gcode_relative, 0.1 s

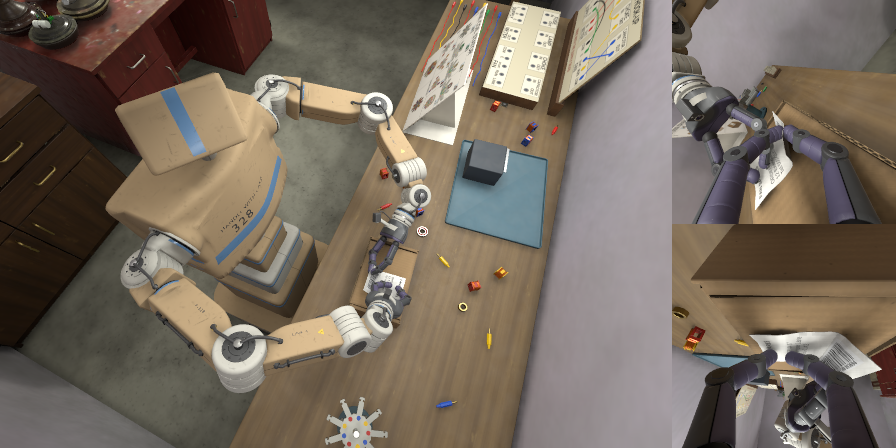R 530 -45 893, 7 67 -74, -100 3 -6, 8, tips 0 -16 144, 0 9 142. L 465 -23 908, -17 -94 -30, -63 34 -70, 0, tips 0 6 146, 0 -6 146. Base. Camera 503 -317 1785, -19 39 -90, 92 39 -3

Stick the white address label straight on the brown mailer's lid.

T1 G91 G1 X-1.1 Y-0.3 Z-0.1 A0.0 B0.0 C0.0 S15.6
T1 M100 (thumb) 0.0 -12.6 3.3
T1 M100 (index) 0.0 14.4 5.1
T2 G91 G1 X-0.6 Y-0.1 Z0.3 A0.0 B0.0 C0.0 S0.2
